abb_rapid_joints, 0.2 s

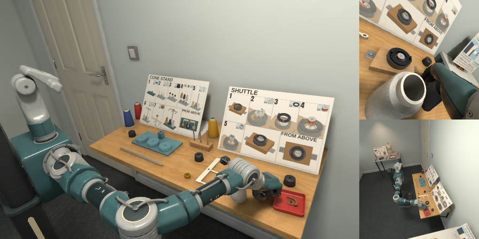R joints 110 88 -112 78 90 -46 1, 531 -590 10, 10 -2 -100, 98 -17 10, 0, tips 18 37 105, 19 53 107, 7 43 72, -10 40 64, -22 40 58. Torso joints 519. Base. Camera -57 -882 664, 57 68 -46, 73 -68 -10
MoveAbsJ [110.3,87.5,-111.9,78.1,90.1,-45.9,0.6], vmax, fine, tool0;
g_MoveTo 0.0;
Set_thumb [17.7,36.8,105.3];
Set_index [19.0,53.2,107.4];
Set_middle [6.6,43.5,71.8];
Set_ring [-9.7,39.9,63.9];
Set_little [-21.6,39.6,57.6];
Set_torso [519.0];
Set_base [0.0,0.0,0.0];

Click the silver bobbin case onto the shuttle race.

MoveAbsJ [111.3,87.7,-110.5,78.3,89.6,-48.0,0.4], vmax, fine, tool0;
Set_thumb [18.3,43.2,102.7];
Set_index [19.8,47.5,104.1];
Set_middle [6.6,43.5,68.9];
Set_ring [-9.7,39.9,61.1];
Set_little [-21.0,39.5,56.4];
Set_base [0.0,-0.1,0.0];
